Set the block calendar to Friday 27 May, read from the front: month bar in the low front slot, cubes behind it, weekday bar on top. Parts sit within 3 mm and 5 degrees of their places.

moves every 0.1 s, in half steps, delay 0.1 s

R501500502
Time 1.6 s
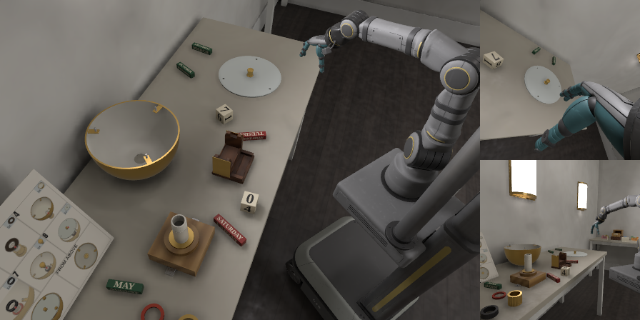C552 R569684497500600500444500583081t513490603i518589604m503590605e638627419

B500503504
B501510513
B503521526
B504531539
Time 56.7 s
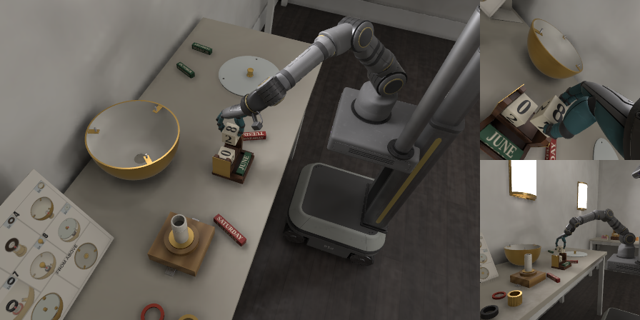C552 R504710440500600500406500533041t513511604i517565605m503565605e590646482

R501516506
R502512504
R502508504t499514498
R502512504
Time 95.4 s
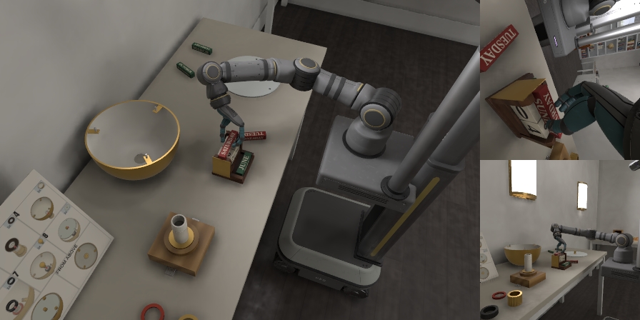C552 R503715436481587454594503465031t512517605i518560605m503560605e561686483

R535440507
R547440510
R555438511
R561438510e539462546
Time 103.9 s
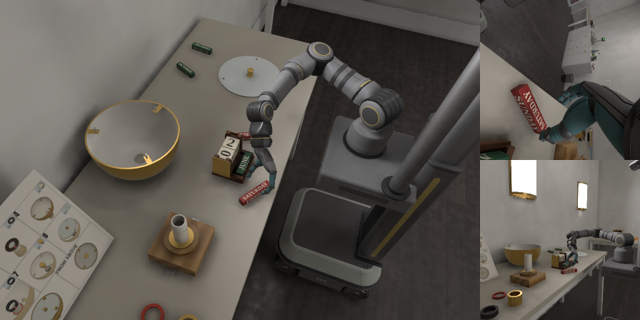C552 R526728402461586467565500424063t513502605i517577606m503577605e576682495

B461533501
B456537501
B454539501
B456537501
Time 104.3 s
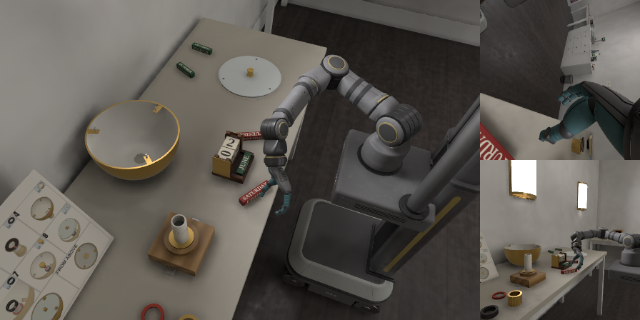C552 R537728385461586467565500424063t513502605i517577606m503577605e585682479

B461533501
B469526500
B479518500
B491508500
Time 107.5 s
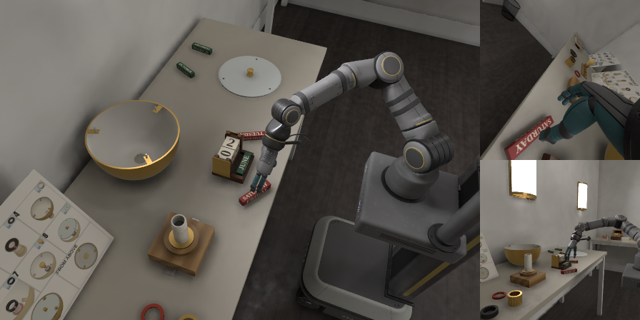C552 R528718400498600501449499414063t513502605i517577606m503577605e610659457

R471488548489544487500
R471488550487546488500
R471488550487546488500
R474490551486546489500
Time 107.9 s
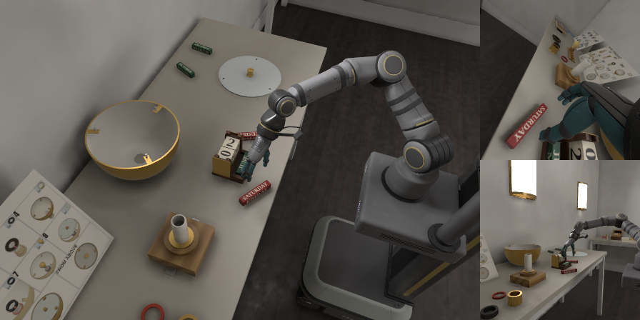C552 R523716408505600494429499430063t513502605i517577606m503577605e611657456

R474490551486544489500
R474492551484544490500
R471490550485546492500
R473492549483546493500
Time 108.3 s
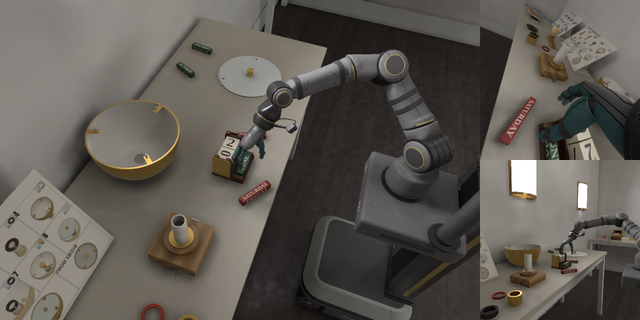C552 R519714416509598484413500451063t513502605i517577606m503577605e612656456

R474492551484546495500
R474494551482544496500e505502506
R474494551482544496500
R474496551481544498500
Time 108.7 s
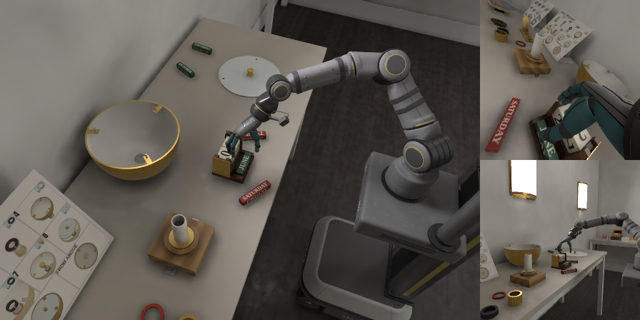C552 R514713424507596472403500476063t513502605i517577606m503577605e612655456

R476496550481546498500
R476498550482546500500
R475500548483546502500
R475506548483546502500
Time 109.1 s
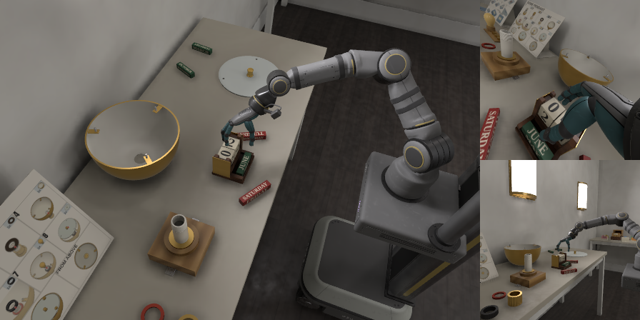C552 R510712432499592461400500501063t513502605i517577606m503577605e613654456

R477512547484544504500
R483516538486536503500
R489520528488528504500
R494516514
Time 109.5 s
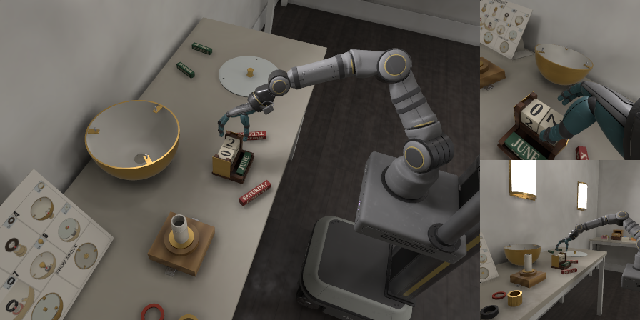C552 R506714439488588454403500526063t513502605i517577606m503577605e613653455

hold
hold
R501500502500502500500
hold
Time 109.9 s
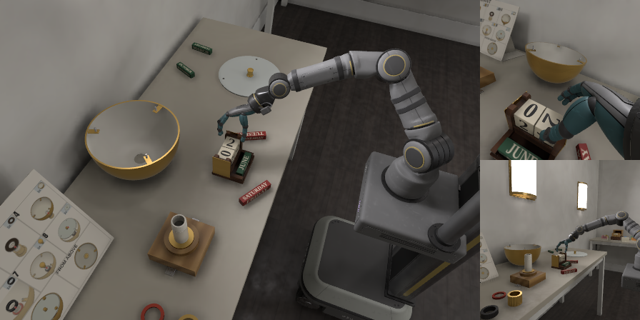C552 R505716441483586452406500533063t513502605i517577606m503577605e613653455

hold
hold
R500522500t500504500i500496500m500495500
R500544500501500502500
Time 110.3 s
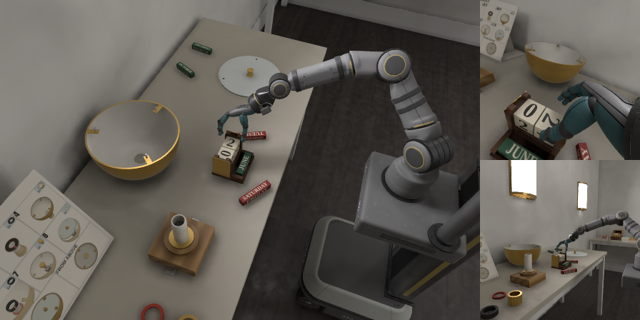C552 R505716441483586453406500534061t513502605i517576606m503576605e613653455

R499554498i500496500m500495500
R499550498t500503500i500496500m500495500
R500534500t500504500i500496500m500495500
Ri500496500m500495500
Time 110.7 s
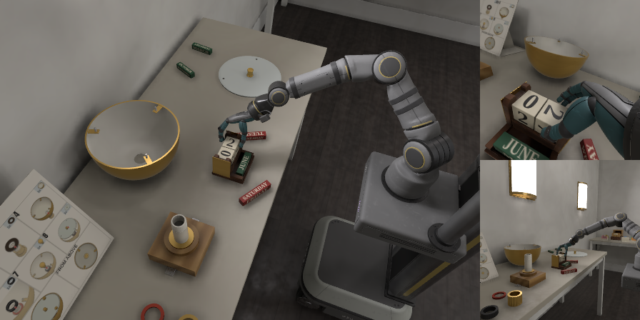C552 R504724441482586453406499534052t513506605i517571605m503570605e611656456

Rt500504500i500495500m500495500
R500502500t500504500m500495500
Rt500504500i500495500m501500500
Rt500499500i500499500m500499500
Rt500504499i500497499m500498499
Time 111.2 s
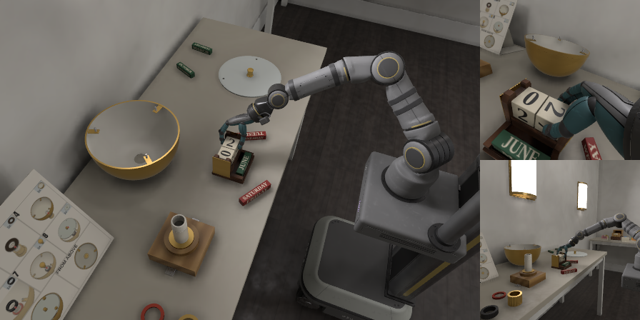C552 R504726441482586453406499534044t513510605i517566605m503566605e611657456

Rt500510499i500494499m500495499
R501498502t500514498i500491499m500494499
R501496502
R501492502t501514498i500490499m500493499
R500484500
R500474500
R502462499
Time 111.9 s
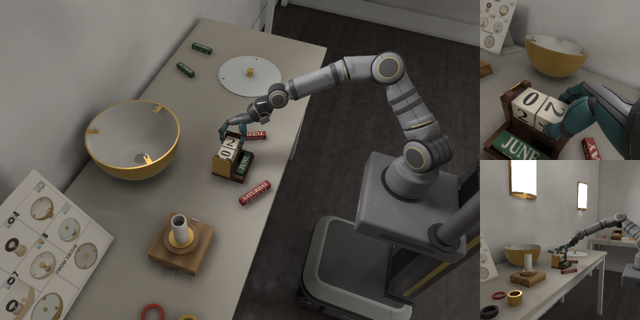C552 R504725441482586453406499534041t513511604i517565605m503565605e611656456

R501450502
R500438500
R500436500
R501438502502498499500
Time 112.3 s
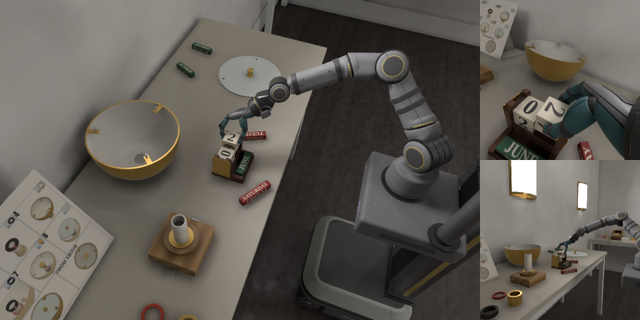C552 R504717441482586453406499534041t513511604i517565605m503565605e613653455

R502440504505498497500
R504444507513498496500
R506448517525498492500
R510456529535496489500e500472464
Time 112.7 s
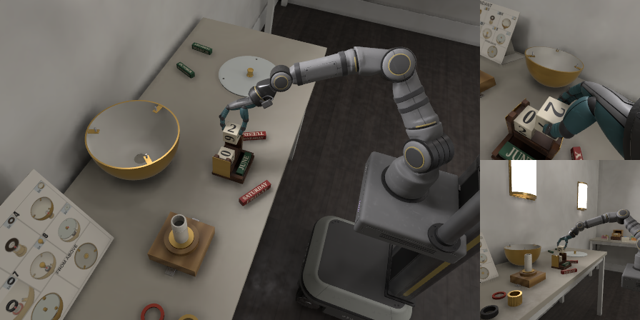C552 R505707442484589457405499533041t513511604i517565605m503565605e614648450

R513470536542496486500e496476466
R514482542546496484500
R515494544548496485500
R516502546548496485500
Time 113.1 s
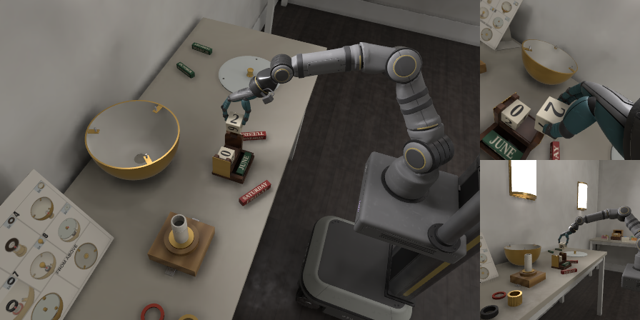C552 R507702447491597475405499530041t513511604i517565605m503565605e614645446

R516508546546496486500
R516514546546496486500
R517518543547496487500
R516522541549496487500
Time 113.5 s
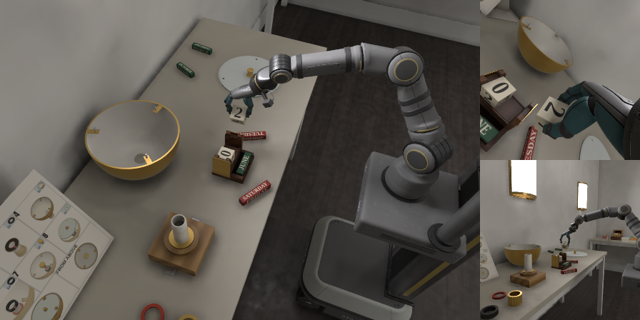C552 R510704456500600502404499528041t513511604i518565605m503565605e612643441

R516526541549496487500
R516532541547496487500
R514534542547496487500
R515538539547496487500
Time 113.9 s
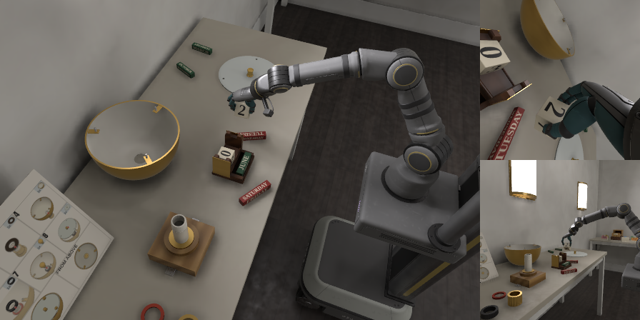C552 R513709465508594533403499525041t513511604i518565605m503565605e610641435

R515544539547496487500
R514550538548496489500
R513556536548496489500e468518485
R513562534548494489500e462526490
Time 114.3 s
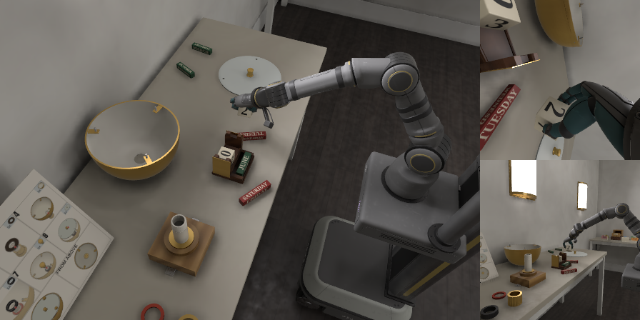C552 R516715471513583554403500523041t514511604i518565605m503565605e607642432

R512572532548494489500
R511580526548494489500
R507580519543496492500
R504574512535496494500
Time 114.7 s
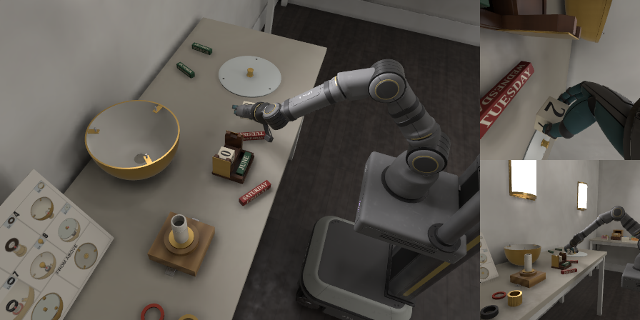C552 R518726477516564575402500520041t514511604i518565605m503565605e599647430

R501556506523498497500
R501540502513498498500
R501526502
R500516500
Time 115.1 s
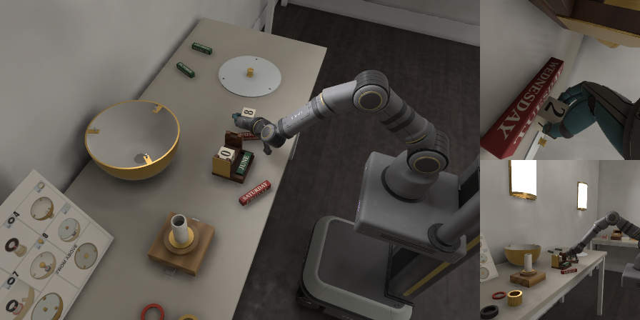C552 R518736479516551585402499519041t514511604i518565605m503565605e593655429

R500508500
hold
hold
hold
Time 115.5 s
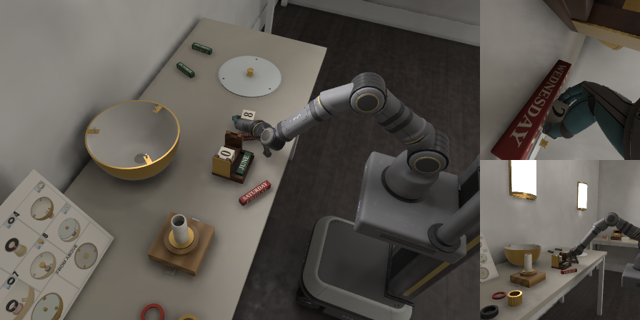C552 R518738479516550585402500519041t514511604i518565605m503565605e592656429

Rt500507499i500496499m500497499
R501502502t501500500i500499500m500499500
R501500502t500499500i500501500m500501500
R501496502t500499500i500502500m500502500
R500480500497500499500t500499500i500503500m500503500
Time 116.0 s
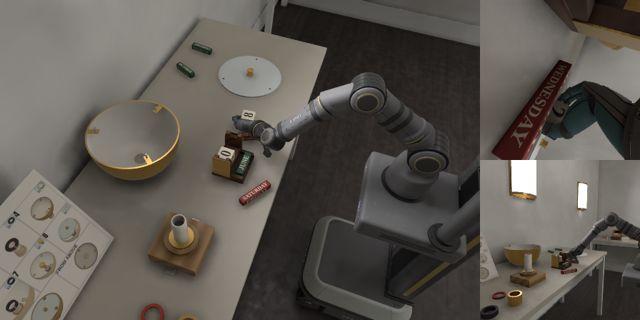C552 R518738479516550585402500519044t514509604i518565605m503565605e592656429

R501460502492500502500t500498500i500503500m500503500
R502442504479502504500t500492500i500509500m500509500
R503434505467502505500t499493500i500509500m500509500
R504434507459502507500t499495500
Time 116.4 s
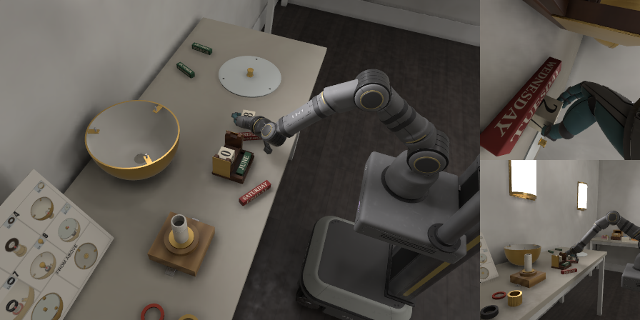C552 R518733479516554583402500519051t514506604i518570606m503570606e594653430

R502440508455500509500
R502448508454500510500
R501458511454500510500
R502468513454500510500
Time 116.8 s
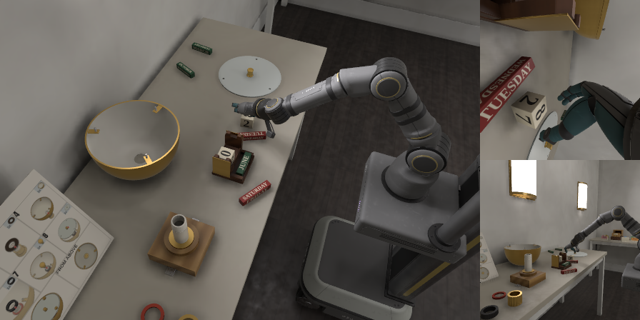C552 R519723480513575565402500520063t513501604i518577605m503577605e605644433

R503478514454500510500
R503492514454502510500
R503504514452502511500
R502518513452502511500
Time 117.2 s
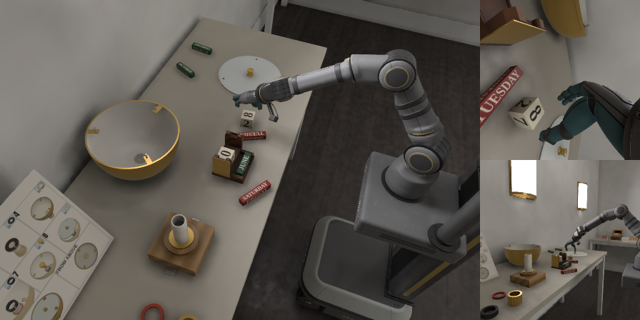C552 R519721481510589545402500520063t513501604i518577605m503577605e609643438

R502530513454500510500
R504542512454500510500
R503550510454500512500
R502548508462500510500
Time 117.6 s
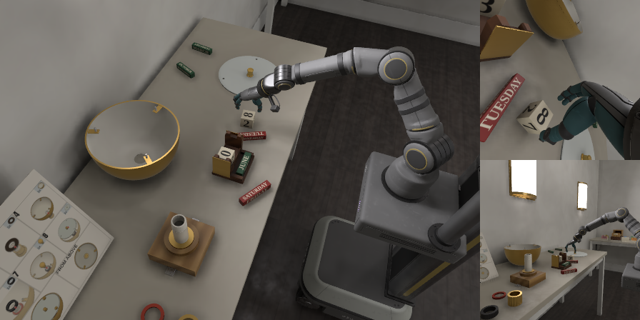C552 R519725482505598520402501521063t513501604i518577605m503577605e613648450

R501540506470500508500
R500526504482500504500
hold
R500504500
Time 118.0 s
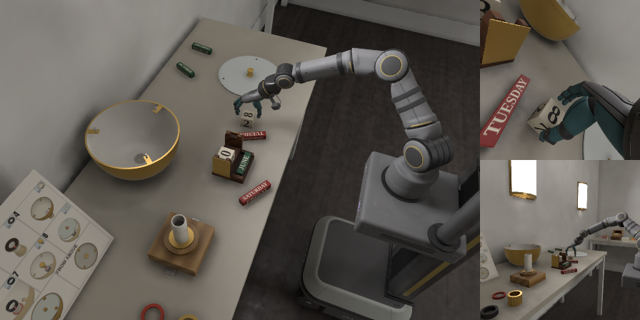C552 R519732482500600501402500521063t513501604i518577605m503577605e615656459

hold
hold
R502506499500502500500t500505500i500495500m500495500
R502512499500504500500
R502514499t500505500m500495500
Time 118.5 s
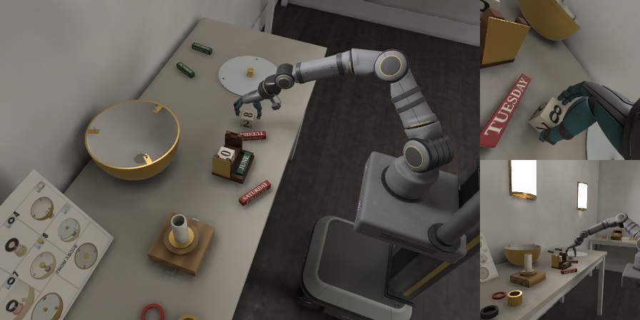C552 R519733482500600500402500521061t513502604i518576605m503576605e615657459

R500512500t500505500i500496500m500495500
R500508500t500505500i500495500m500495500
R500506500t500505500m500495500
Rt500504500i500495500m500495500
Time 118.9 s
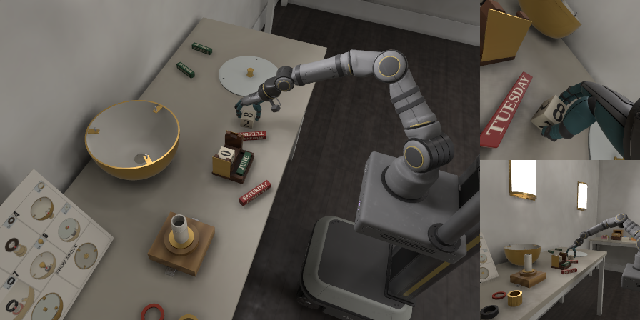C552 R519735482500600500403500523047t513509604i518569605m503569606e615657459

Rt500504500i500495500m500494500
Rt500499500i500495500m500500499
Rt500504500i500499500m500499500
Rt500510499i500496499m500498499
